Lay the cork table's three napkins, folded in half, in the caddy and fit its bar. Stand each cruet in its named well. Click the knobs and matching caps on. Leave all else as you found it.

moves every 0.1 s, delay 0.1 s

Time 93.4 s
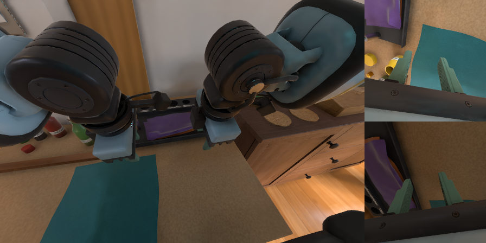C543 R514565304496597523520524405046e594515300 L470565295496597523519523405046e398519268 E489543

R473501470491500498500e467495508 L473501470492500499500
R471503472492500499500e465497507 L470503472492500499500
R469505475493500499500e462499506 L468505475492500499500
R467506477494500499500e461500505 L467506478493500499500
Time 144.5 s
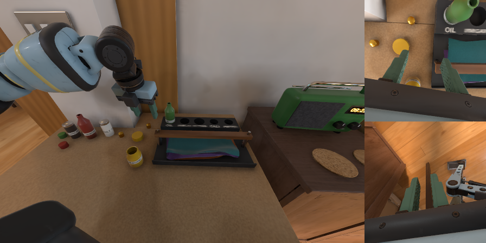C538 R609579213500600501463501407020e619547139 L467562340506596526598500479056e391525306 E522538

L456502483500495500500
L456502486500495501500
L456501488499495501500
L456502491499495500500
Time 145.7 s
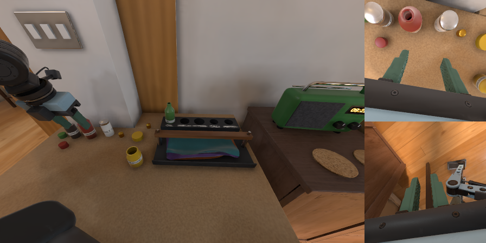C538 R609579213500600501463501407020e619547139 L411567331502597526600499496056e358542268 E522538

L485504504
L493502502
hold
hold
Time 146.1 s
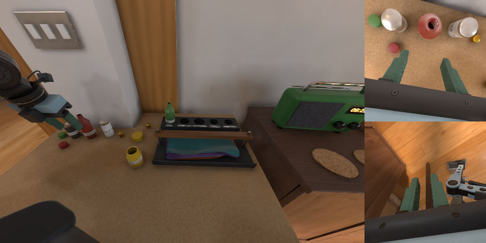C538 R609579213500600501463501407020e619547139 L404569332502597526600499496056e356543263 E522538

hold
L500503503
L501506507
L501509511
L500511513
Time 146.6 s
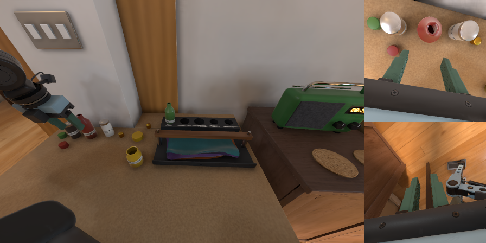C538 R609579213500600501463501407020e619547140 L404571334502597526600499496056e356543264 E522538

L500512514
L501512514
L501512515
L500512515
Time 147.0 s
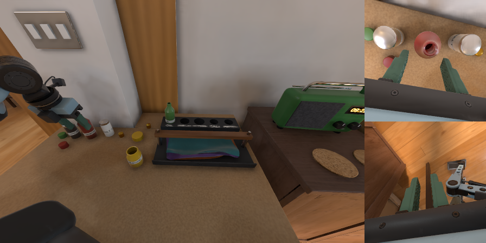C538 R609579213500600501463501407020e619547140 L404576340501597526600500496056e357542267 E522538

L500511513
L500509510
L500506507
L501504505
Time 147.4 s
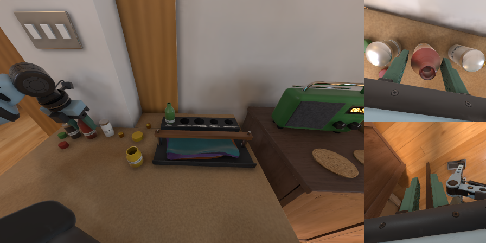C538 R609579213500600501463501407020e619547140 L404580346501597526600500496056e359542270 E522538

L500502503
L500501501
L500500500
hold
L500500500500500500494
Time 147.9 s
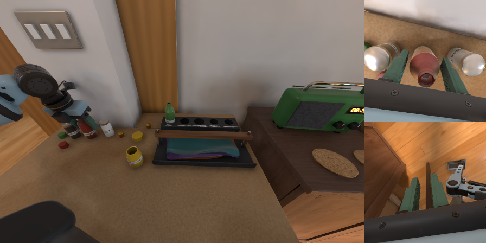C538 R609579213500600501463501407020e619547140 L404581347501597526600500496056e359542271 E522538

hold
L500500500500499500494
hold
L500500500500500500494
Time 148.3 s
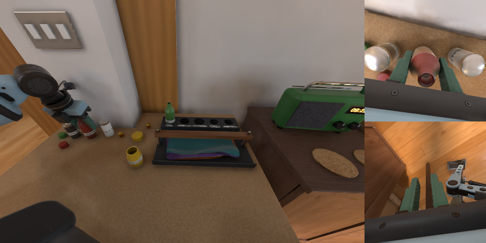C538 R609579213500600501463501407020e619547140 L404581347501597526600500497044e359542271 E522538

hold
L500500500500500500494
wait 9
L500493499
L500485498
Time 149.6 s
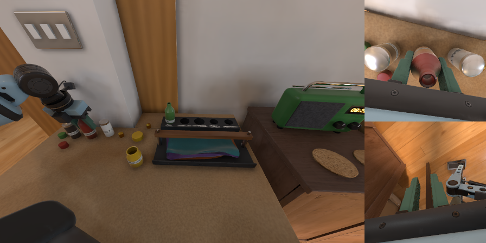C538 R609579213500600501463501407020e619547140 L404581347501597526600500497041e359542271 E522538

L501476495
L502470492
L505469488
L510472485
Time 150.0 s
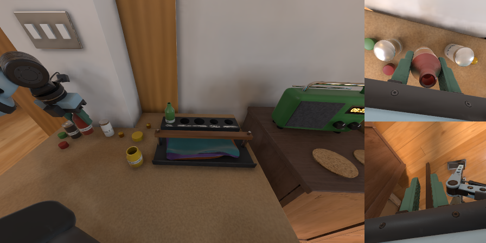C538 R609579213500600501463501407020e619547139 L404572345501597526600499497041e359541271 E522538

L515475485
L519478486
L525484491
L531490496
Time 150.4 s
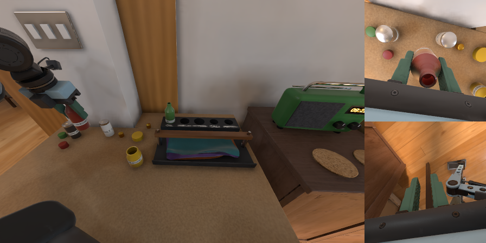C538 R609579213500600501463501407020e619547140 L410561338501597526600499497041e360539274 E522538

L533494499500501500500e514490521
L533495499e514489520
L533495499500501500500e515488519
L533496499500501500500
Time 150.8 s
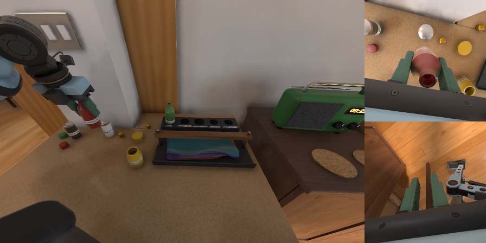C538 R610580213500600501463501407020e619547140 L424558337501597526600500496041e366536283 E522538

L534496499
L534498499500501500500
L533498499500502500500
L533499499
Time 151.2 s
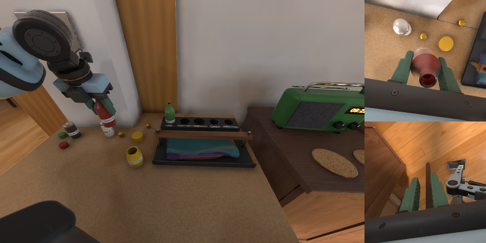C538 R609580213500600501463501407020e619547140 L439556337501597526600500495041e373531292 E522538

L534499499500501500500
L534499501501502500500
L533499504e522490516
L533499506500502499500
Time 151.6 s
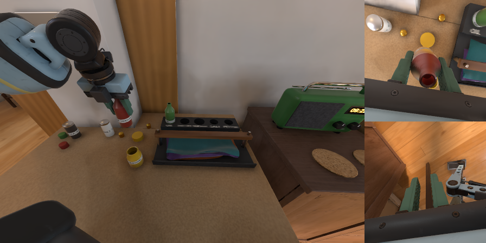C538 R609580213500600501463501407020e619547140 L454556337502597526600500492041e383528300 E522538

L533499508
L532500509500502500500
L531500511500503500500
L531499512500503500500
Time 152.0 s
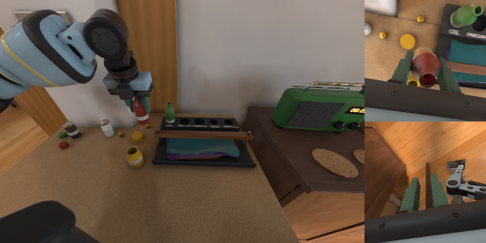C538 R609580213500600501463501407020e619547139 L468556340503597526599500490041e394525308 E522538

L531499513
L531500514501501500500
L531500514e529495509
L530500514e528493507
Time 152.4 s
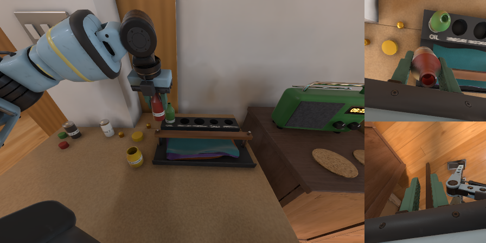C538 R609580213500600501463501407020e619547140 L481556346504597525599500487041e407523313 E522538

L530502514
L530505515
L528509516
L525511517
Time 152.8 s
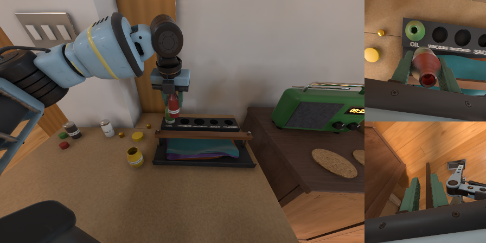C538 R609580213500600501463501407020e619547140 L495558352503597526599500487041e421522317 E522538

L519515518
L513520519
L507522515
L503521510
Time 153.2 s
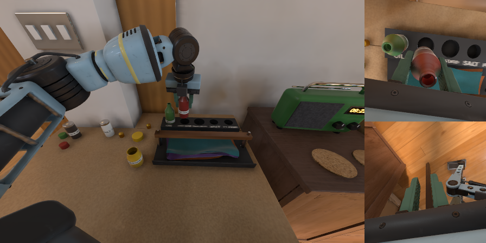C538 R609580213500600501463501407020e619547140 L503564360503597526599500487041e430526318 E522538

L501516507
L500511504e499501500
Le500499500
L500500500
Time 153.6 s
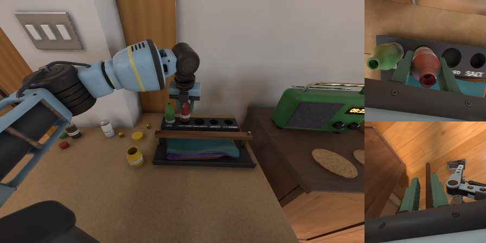C538 R609580213500600501463501407020e619547139 L504572363504597526599500486041e431528319 E522538

hold
hold
hold
L500501499
L500504499
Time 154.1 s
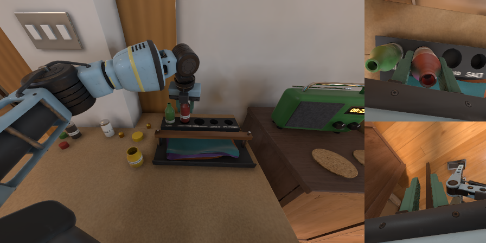C538 R609580213500600501463501407020e619547139 L504572363504597526599500487041e431529319 E522538

L500505499
L500505500
L500505500
L500506500
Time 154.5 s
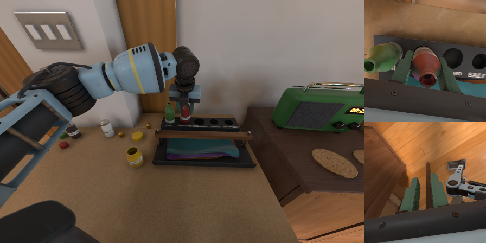C538 R609580213500600501463501407020e619547140 L504574363504596526599500486041e431530319 E522538

L500505500
L500505500
L500505500
L499506500
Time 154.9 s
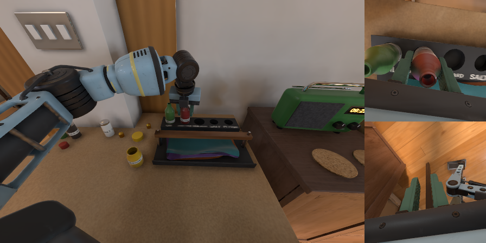C538 R609580213500600501463501407020e619547140 L504576363504596526599500487041e431531319 E522538

L499505500
L500505500
L501505500
L500500500
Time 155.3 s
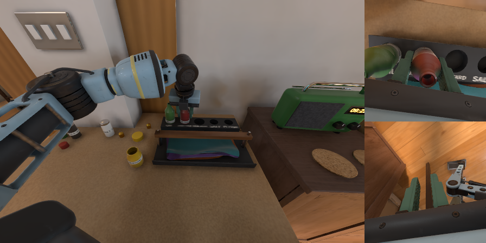C538 R609580213500600501463501407020e619547140 L504579363504596526599500487041e431532320 E522538

hold
hold
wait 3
L500500500500500500510
L500500500500501500509
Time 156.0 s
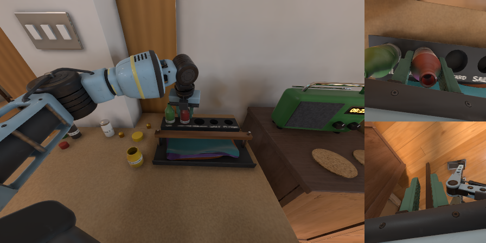C538 R609580213500600501463501407020e619547140 L504579363504597526599500487041e431532320 E522538

hold
hold
hold
hold
L500494494
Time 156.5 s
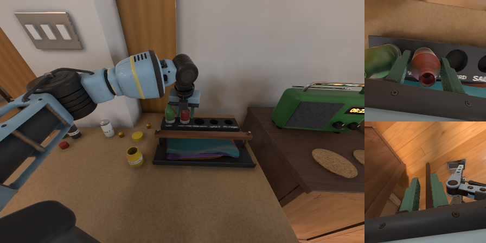C538 R609580213500600501463501407020e619547140 L504579363504597526599500486050e430532320 E522538

L499488486
L496481478
L494477472
L491475469
